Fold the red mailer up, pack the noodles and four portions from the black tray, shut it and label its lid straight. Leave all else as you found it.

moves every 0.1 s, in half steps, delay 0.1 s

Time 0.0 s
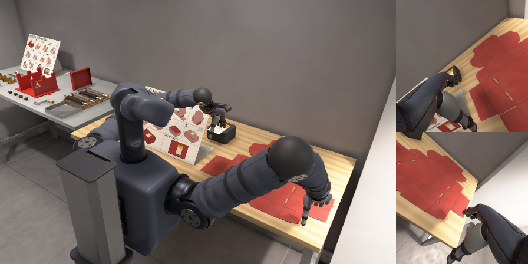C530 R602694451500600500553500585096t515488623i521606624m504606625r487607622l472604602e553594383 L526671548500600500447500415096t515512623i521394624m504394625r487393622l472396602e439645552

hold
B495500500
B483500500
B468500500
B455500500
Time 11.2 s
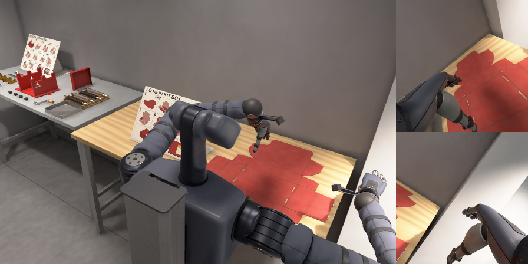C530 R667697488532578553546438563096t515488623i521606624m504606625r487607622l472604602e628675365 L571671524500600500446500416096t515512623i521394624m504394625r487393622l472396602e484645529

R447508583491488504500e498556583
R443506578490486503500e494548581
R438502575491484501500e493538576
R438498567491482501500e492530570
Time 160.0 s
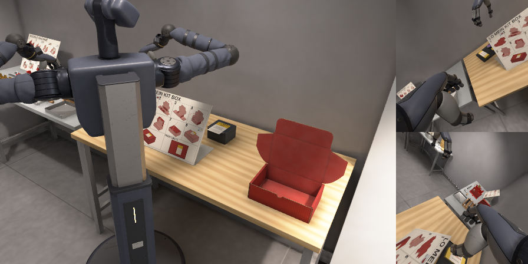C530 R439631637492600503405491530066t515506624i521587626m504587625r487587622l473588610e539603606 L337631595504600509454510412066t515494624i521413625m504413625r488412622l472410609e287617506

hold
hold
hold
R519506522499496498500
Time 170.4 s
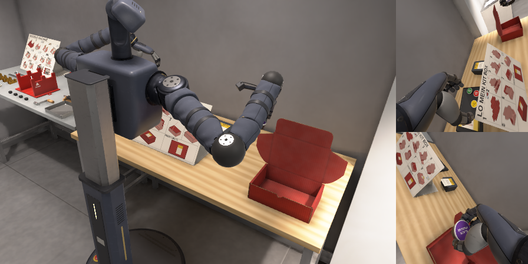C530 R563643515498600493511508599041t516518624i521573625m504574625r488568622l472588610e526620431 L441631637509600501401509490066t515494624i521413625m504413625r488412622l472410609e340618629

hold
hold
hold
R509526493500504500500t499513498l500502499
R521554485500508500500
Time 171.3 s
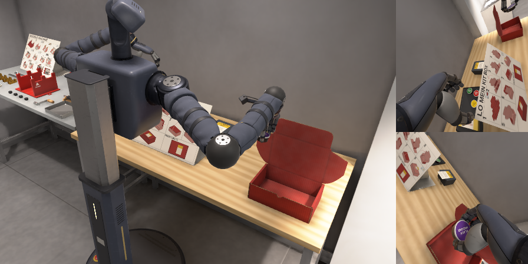C530 R569658512497600492519508598041t514518624i521573625m504574625r488568622l473587610e522621429 L441631637510600501401510490066t515494624i521413625m504413625r488412622l472410609e340617629

R534588477498516500500
R534588477500516500500t502513498m500493498
R532588475500514498500
R532588477500514498500e505512505
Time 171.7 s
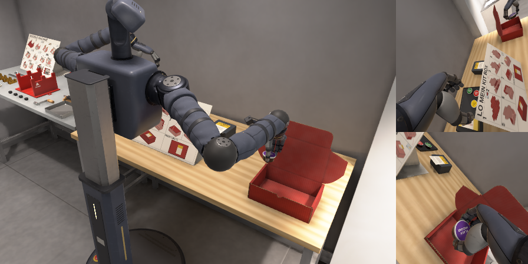C530 R576677507496600492530509595041t514518624i521573625m504574625r488568622l473587610e520622429 L441631637510600501401510490066t515494624i521413625m504413625r488412622l472410609e340617629

R526590480500512498500e509516508
R518592487500508498500e514514510
R509594493e520512513
R504594501e525516518
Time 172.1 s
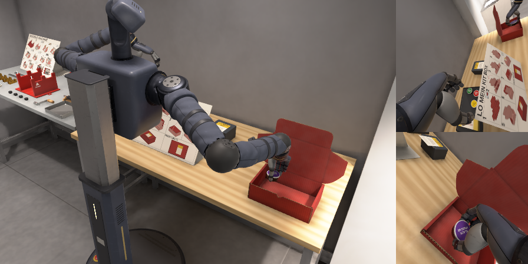C530 R582697503496600492538509592041t516518624i521573625m503574625r488568622l473587610e523625430 L441631637510600501401510490066t515494624i521413625m504413625r488412622l472410609e340617629

R500586502e525520520
R500572500e525510518
R500550500e536478518
R500530500e549456524
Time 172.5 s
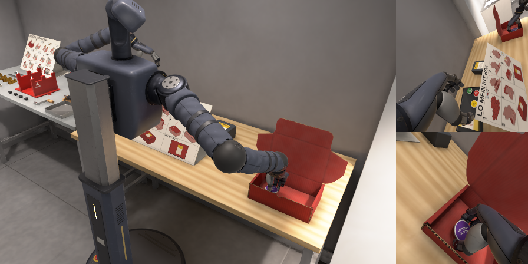C530 R582716503496600492538509592041t516518624i521573625m503574625r488568622l473587610e528627434 L441631637510600501401510490066t515494624i521413625m504413625r488412622l472410609e340617629

R498514500e530468515
hold
hold
Rt499514498
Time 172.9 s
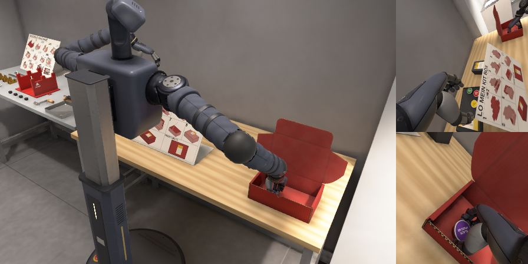C530 R582720503497600492539508592041t516518624i521573625m503574625r488568622l473587610e535622437 L441632637510600501401510490066t515494624i521413625m504413625r488412622l472410609e340617629

R500500500
hold
R502500502t500507499i500496499m500497499l500501500
Rt501500500i500501500m500499500l500500501e509492506
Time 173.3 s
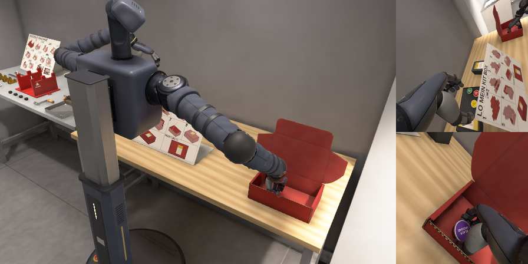C530 R582720503497600492539508592041t514518624i521573625m503574625r488568622l473587610e535622437 L441631637510600501401510490066t515494624i521413625m504413625r488412622l472410609e340617629

R503498505t501499500i500502500m500501500r500502500l500502500
R503500505t501498500i500503500m500503500r500503500l500503499e516486511
R503500505t500497500i500504500m500504500r500505500l500504499
R501500504t500492500i500508500m500508500r500512500l500507497
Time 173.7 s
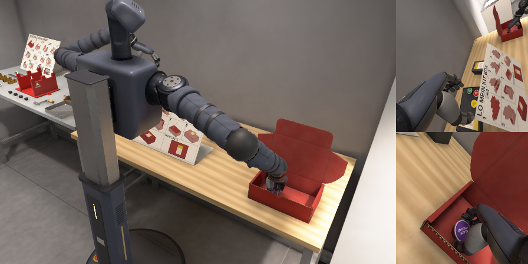C530 R583720504497600493539508592045t515516624i521576625m503576625r488569622l473588609e537620439 L441631637510600501401510490066t515494624i521413625m504413625r488412622l472410609e340617629

R502484502t500490500i500511500m500510500r500514500l500509497e504482501
R500456500t500493500i500508500r500514500e497468493
R500428502t500497500m501504500l500502499e481466481
R498410502l500498501
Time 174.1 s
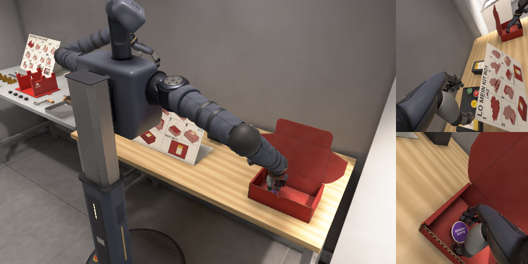C530 R583716504497600493538508592065t515507624i521586626m503586625r488584622l473597606e538615439 L441631637510600501401510490066t515494624i521413625m504413625r488412622l472410609e340617629

R491404507500498500500l499498501
R481404515500492500500l499497501
R469410525500486502500l500496502
R459420538500482502500e480498487
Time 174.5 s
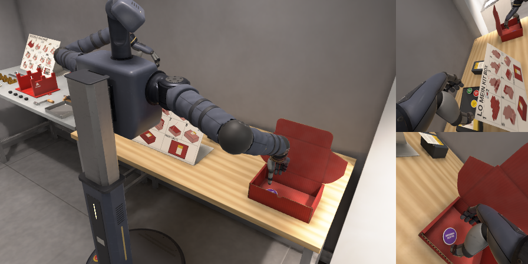C530 R581696506497600493536508593066t515506624i521587625m504587625r488588622l472593608e530610433 L441631637510600501401510490066t515494624i521413625m504413625r488412622l472410609e340617629

R452426543500480502500
R450426545500480500500
R448426544502480500500
R448426544502478502500
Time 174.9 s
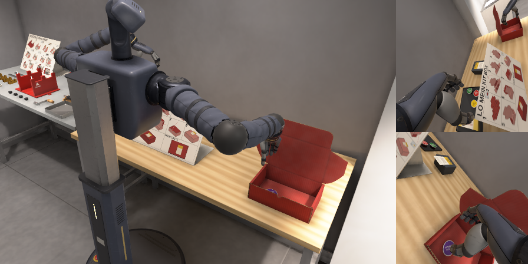C530 R572679514498600492523508597066t515506624i521587625m504587625r488588622l473588610e526609431 L441631637509600501401510490066t515494624i521413625m504413625r488412622l472410609e340618629

R448428544502478502500
R450430545500480502500
R455438537500482502500e518508511
R465450531502484500500
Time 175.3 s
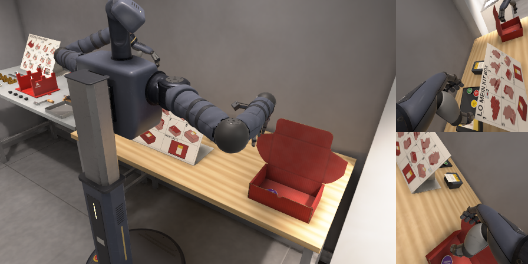C530 R560663524499600492507508599066t515506624i521587625m504587625r488588622l473588610e528609432 L441631637510600501401510490066t515494624i521413625m504413625r488412622l472410609e340618629

R476468520502490500500
R490486509
hold
hold
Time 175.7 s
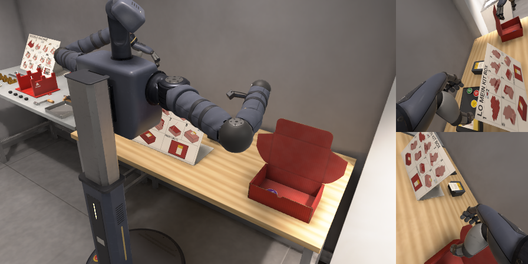C530 R555655528500600493499507600066t515506624i521587625m504587625r488588622l473588610e531610434 L441631637510600501401510490066t515494624i521413625m504413625r488412622l472410609e340617629

hold
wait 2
B500500504
B500500513
B500500524
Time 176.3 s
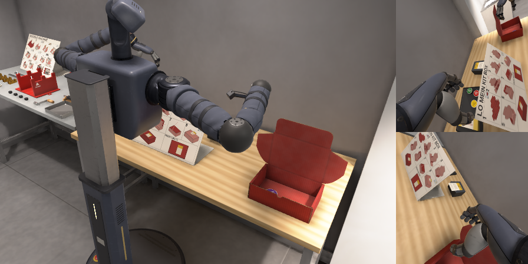C530 R555655529499600493499507600066t515506624i521587625m504587625r488588622l473588610e531610434 L440631637510600501401510490066t515494624i521413625m504413625r488412622l472410609e339617629

R500500502 B500500534
R497500504 L498500502 B500500543
B500500551
L498500499 B500500559
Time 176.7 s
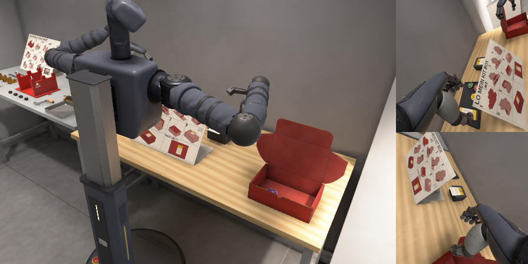C530 R554656541500600493490507599066t515506624i521587625m504587625r488588622l473588610e539610444 L429631637509600502402510480066t515494624i521413625m504413625r488412622l472410609e329617620

L498500499 B500500565
R499498502 B500500570
B500500574
L498500499 B500500578
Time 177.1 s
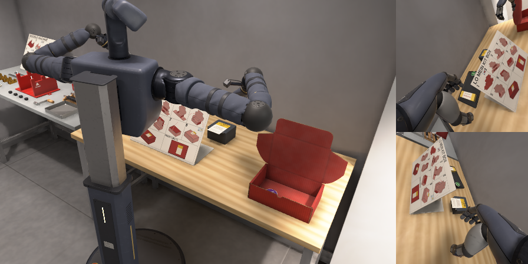C530 R547656565501600493471507595066t515506624i521587625m504587625r488588622l473588610e551610467 L406631635509600504408510462066t515494624i521413625m504413625r488412622l472410609e312617599

R500500500500498500500 B500500581
B500500582
B500500581
B500500579
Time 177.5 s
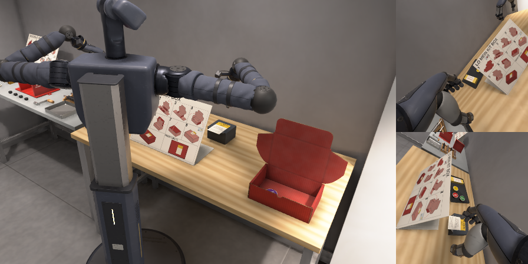C530 R532656592503600494448507585066t515506624i521587625m504587625r488588622l473588610e560610498 L379631627508600506420510441066t515494624i521413625m504413625r488412622l472410609e296617568

B500500576
B500500572
B500500567
B500500561
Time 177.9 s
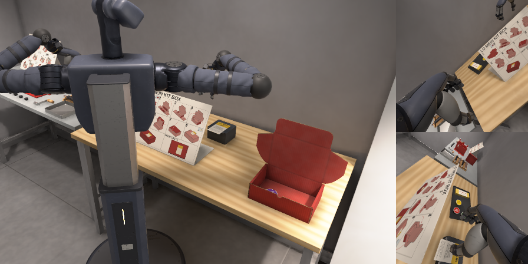C530 R513655614504600495430507571066t515506624i521587625m504587625r488588622l473588610e562610529 L355631613506600507435510424066t515494624i521413625m504413625r488412622l472410609e288617537

R502500499 B500500554
B500500546
R502500499 B500500537
R502500499500502500500 L501500502 B500500527
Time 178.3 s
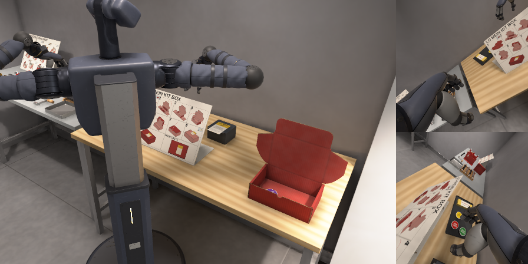C530 R496655627505600495419507558066t515506624i521587625m504587625r488588622l473588610e558610551 L341631599505600508449510415066t515494624i521413625m504413625r488412622l472410609e287617513

B500500518
R504500498 L503500501 B500500508
hold
hold
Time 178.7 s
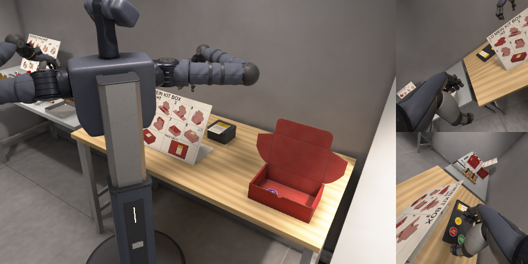C530 R489655631506600496416507554066t515506624i521587625m504587625r488588622l473588610e556610559 L336632594504600509454510412066t515494624i521413625m504413625r488412622l472410609e288617505

hold
hold
R485490526500486500500
R473482552501472502500
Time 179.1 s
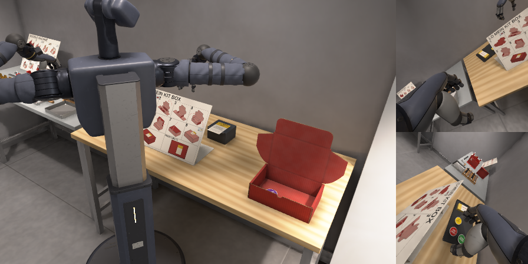C530 R490656630505600496416507554066t515506624i521587625m504587625r488588622l473588610e556610558 L337632594504600509454510412066t515494624i521413625m504413625r488412622l472410609e287617505

R466478566501464502500
R466478570500462500500
R463476569501462502500
R464474566501464502500
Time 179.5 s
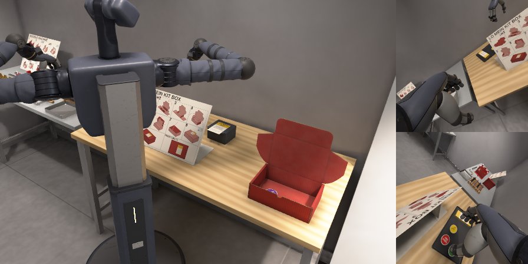C530 R483651643506600497406506532066t515506624i521587625m504587625r488588622l473588610e553609578 L337632594504600509454510412066t515494624i521413625m504413625r488412622l472410609e287617505

R464476566503464501500
R465486568503464501500
R468514565501464502500
R472544554500470500500
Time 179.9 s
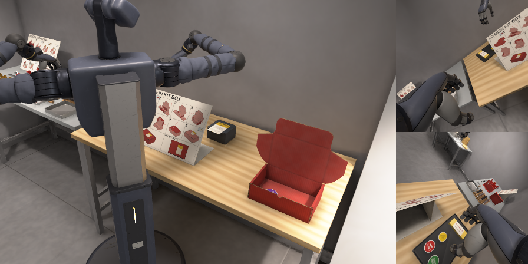C530 R475646658505600500400505505066t515506624i521587625m504587625r488588622l473588610e544608598 L337631594504600509454510412066t515494624i521413625m504413625r488412622l472410609e287617505

R482576534500482500500
R494598511e491512515
R502608499e497512503
R501608497503500501500
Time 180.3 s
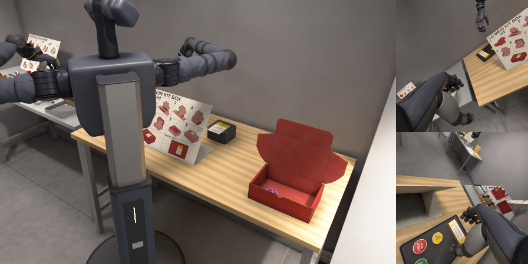C530 R471662666505600499401504490066t515506624i521587625m504587625r488588622l473588610e538610608 L336632594504600509454510412066t515494624i521413625m504413625r488412622l472410609e287617505

R500608500
R500608500
R500606500
R500600500
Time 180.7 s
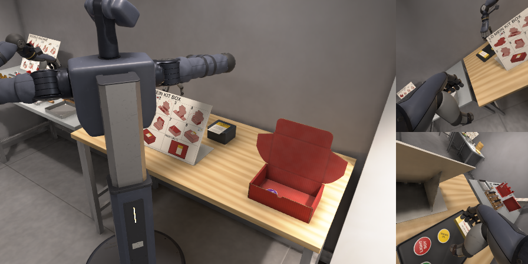C530 R471685666504600500401504490066t515506624i521587625m504587625r488588622l473588610e536615610 L337632594504600509454510412066t515494624i521413625m504413625r488412622l472410609e287617505

R502584499
R501564497e486516513
R499534498
hold
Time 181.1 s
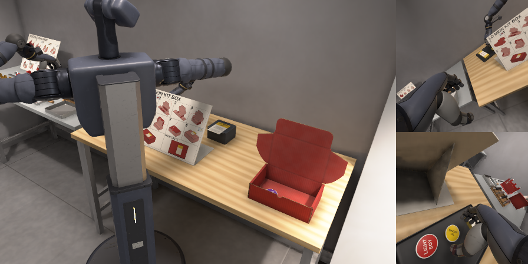C530 R471704666504600500401504490066t515506624i521587625m504587625r488588622l473588610e532620613 L337632594504600509454510412066t515494624i521413625m504413625r488412622l472410609e287617505

R500500500
hold
R500504500t500504500i500496500m500496500r500496500l499499500
R498520501t500505500i500495500m500495500l499498500
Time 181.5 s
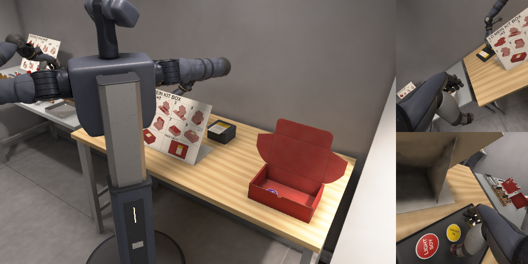C530 R471705666504600500401504490066t515506624i521587625m504587625r488588622l473588610e532621614 L337631594504600509454510412066t515494624i521413625m504413625r488412622l472410609e287618505

R495536502t500505500m500495500r500495500l499499499
R493546503t500505500i500495500m500495500r500495500l500501499
R495548502t500504500i500495500m500495500r500495500l499503498
R495546502t500504500i500495500m500495500r500495500l499503498
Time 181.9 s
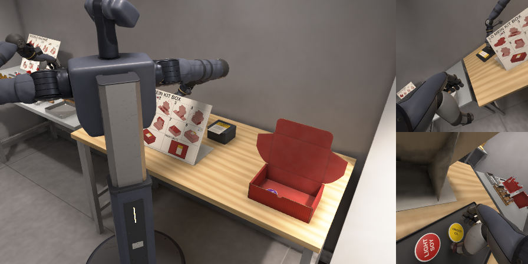C530 R470712666504600500401504490055t515511624i521582625m504581625r488582622l473583611e530624615 L337632594504600509454510412066t515494624i521413625m504413625r488412622l472410609e287618505

R496540502t500504500i500495500m500495500r500495500l499508498
R497524499t500499500i500495500m500495500r500495500
Ri500495500m499500500r500495500
Ri500495500m500502500r500494500
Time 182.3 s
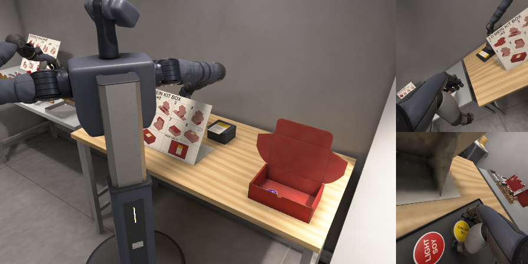C530 R470720667504600500401504490045t516515624i521575626m504575626r488576622l473588610e526628617 L337632594504600509454510412066t515494624i521413625m504413625r488412622l472410609e287618505

Ri500495500r500494500
Rt500502500i500499500m500499500
Rt500508499i500498499m500497499
Rt501514499i500495499m500495499
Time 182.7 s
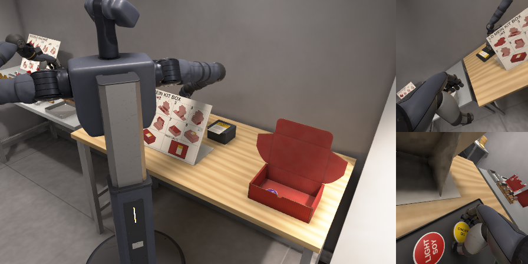C530 R470720667504600500401504490047t515512624i521571626m504577626r488569622l472590609e527628617 L337632594504600509454510412066t515494624i521413625m504413625r488412622l472410609e287618505

R500494500t501515498i500492498m500496499
R500466500i500491498
R500434500t501513498i500489498m500494499r500498500
R500410500e525458487
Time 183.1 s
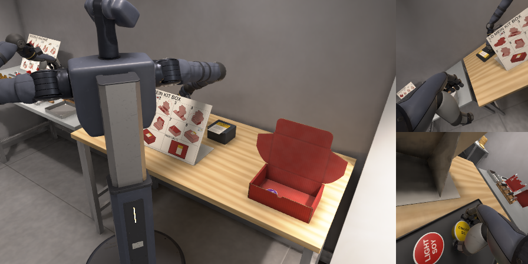C530 R469717667504600500401504490041t515517624i521572625m504574625r488569622l472590609e528627616 L337632594504600509454510412066t515494624i521413625m504413625r488412622l472410609e287618505

R500396500i499489498e526452484
R500392500m500495499
R499392498
R500392500
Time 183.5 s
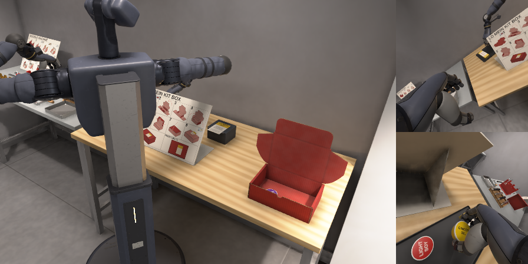C530 R470696667504600501401504490041t515517624i521571626m504573625r488567622l472590609e533618613 L337632594504600509454510412066t515494624i521413625m504413625r488412622l472410609e287617505

R501392502
R500392500
R499392498
R500392500
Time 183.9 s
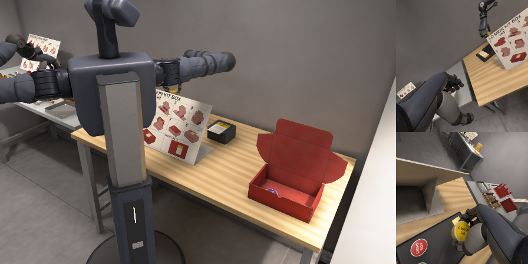C530 R470673667504600501401504490041t515517624i521571626m504573625r488567622l472590609e537612609 L337632594504600509454510412066t515494624i521413625m504413625r488412622l472410609e287617505

R502396499e502474499 Le499500498
R512406488499508498500
R526422471499516498500
R544462452499526498500
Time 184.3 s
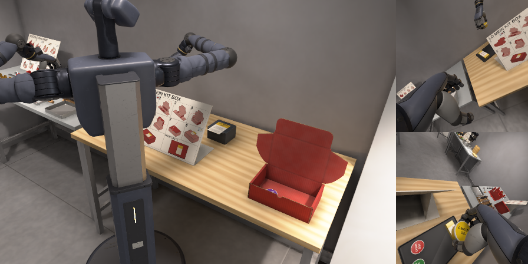C530 R471650666504600501400505492041t515517624i521571626m504573625r488567622l472590609e538607607 L336632594504600509454510412066t515494624i521413625m504413625r488412622l472410609e287617505

R558502439497534499500
R565520434498536501500
R565522434500536500500
R563522435499538498500e535510388
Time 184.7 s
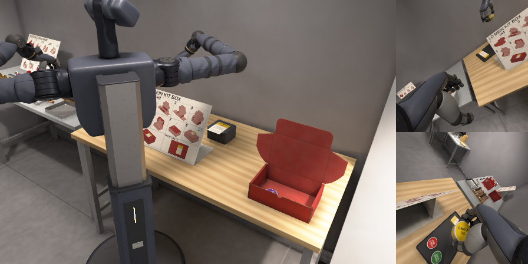C530 R482647654505600499401505515041t515517624i521571626m504573625r488567622l472590609e549608590 L337631594504600509454510412066t515494624i521413625m504413625r488412622l472410609e287617505

R558522435499538498500e525514388 L497500499
R558522435497536499500e520510388
R561520436497536499500e511504388
R556518444499532498500e502504401
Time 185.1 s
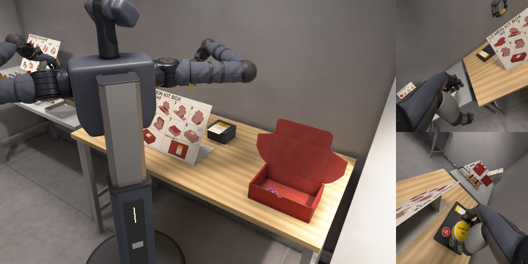C530 R495652639505600497410506542041t515517624i521571626m504573625r488567622l472590609e555610566 L336631594504600509454510412066t515494624i521413625m504413625r488412622l472410609e287617505

R542514457499524498500e498506422
R523508477499514498500
hold
hold
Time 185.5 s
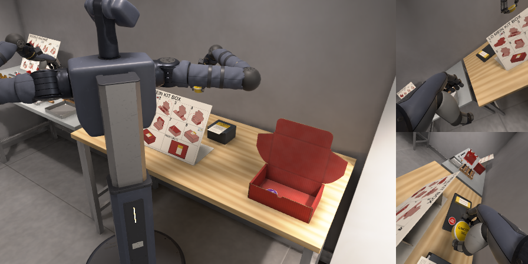C530 R505655630506600496419507558041t515517624i521571626m504573625r488567622l472590609e555611549 L337631594504600509454510412066t515494624i521413625m504413625r488412622l472410609e287617505

L501500502
hold
R501500497
B500500498
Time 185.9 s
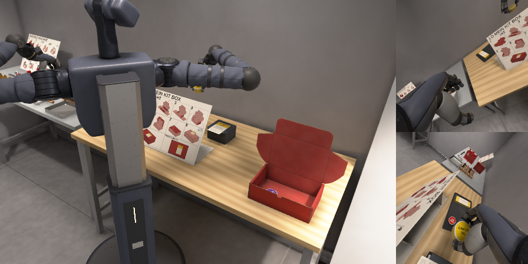C530 R505655630506600495419508558041t515517624i521571626m504573625r488567622l472590609e555611549 L337631594504600509454510412066t515494624i521413625m504413625r488412622l472410609e287617505

B500500492
B500500482
B500500471
L503500501 B500500461
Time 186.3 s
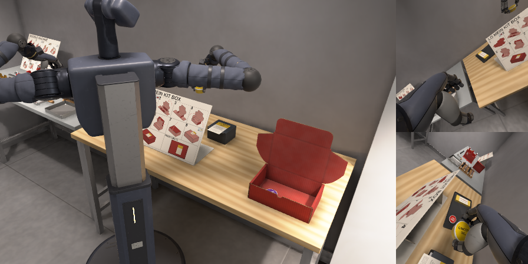C530 R507655628506600495421508560041t515517624i521571626m504573625r488567622l472590609e556611546 L338631596505600509452510413066t515494624i521413625m504413625r488412622l472410609e287617509

R504500498 B500500453
B500500445
B500500438
L501500502 B500500432
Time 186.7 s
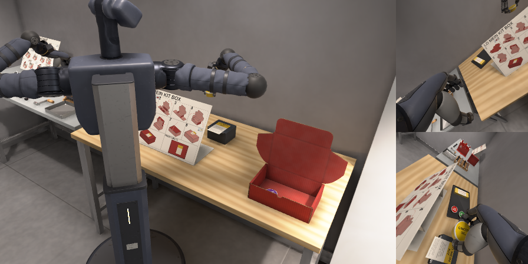C530 R522655616505600494430508571041t515517624i521571626m504573625r488567622l472590609e558611528 L350632608506600508440510420066t515494624i521413625m504413625r488412622l472410609e287617528

Rt500513498m501495499 B500500428
R502500499 B500500424
B500500421
Rt500511499i500491498m500496499 B500500419
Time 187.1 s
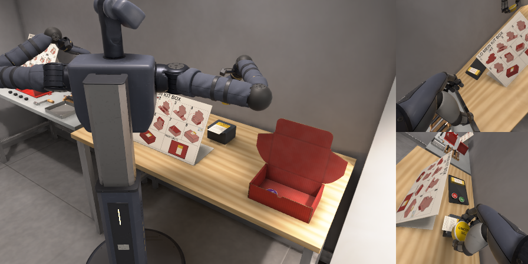C530 R540656593504600493446508584041t515517624i521571626m504573625r488567622l472590609e557611499 L371632623507600506425510435066t515494624i521413625m504413625r488412622l472410609e293618559

Rt500509499i500492499 B500500418
B500500419
Rm500497499 B500500422
Rt501510499i499493498 B500500426
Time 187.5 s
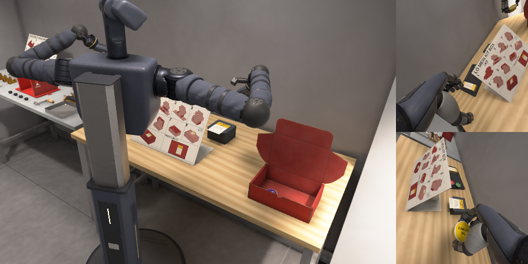C530 R555656564502600493469508595041t515516624i521571626m504573625r488567622l472590609e548611468 L398632634508600504411510455066t515494624i521413625m504413625r488412622l472410609e306618591

B500500430
B500500436
B500500443
L498500499 B500500450
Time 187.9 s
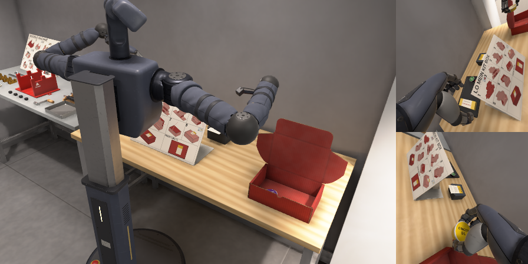C530 R562656536500600493489507599041t515516624i521571625m504573625r488567622l472590609e535611444 L423632637509600503404509475066t515494624i521413625m504413625r488412622l472410609e324618615

R499498502t501512499i500492499m500496499 B500500458
Rt501513498i500491498 B500500468
R500500502t502515498i499490498 B500500478
Rt501510499i499493498 L498500502 B500500487
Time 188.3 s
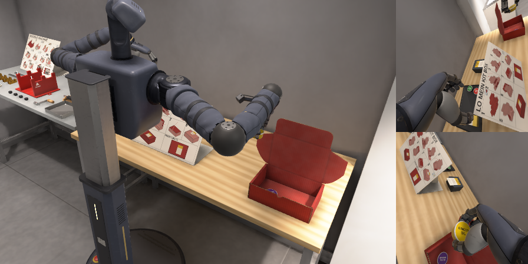C530 R563655518499600493502507600041t515516624i521571626m504573625r488567622l472590609e524611431 L439632637509600501401510488066t515494624i521413625m504413625r488412622l472410609e337618627

R499500504 L496500501
hold
Ri500492499
Rt501512499
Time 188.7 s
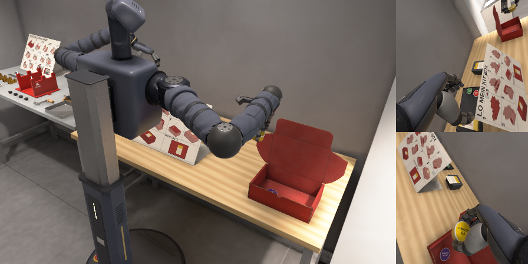C530 R563656516499600492505508600041t515516624i521571625m504573625r488567622l472590609e523611429 L441632637510600501401510490066t515494624i521413625m504413625r488412622l472410609e340617629

Rt501514498i500491498
Rt501510499i499492498m501497499
hold
L500500500
